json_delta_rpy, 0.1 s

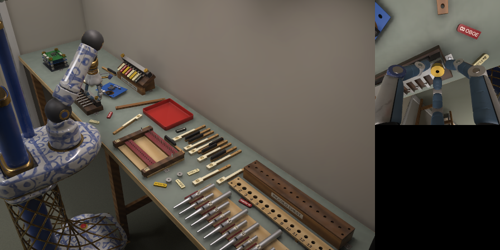R 362 324 88, -1 0 -100, -82 -58 1, 32, tips 0 -24 147, 21 12 147, -21 12 146. Base. Camera -303 -1464 1153, 48 67 -57, 81 -59 -2

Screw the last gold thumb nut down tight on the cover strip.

{}
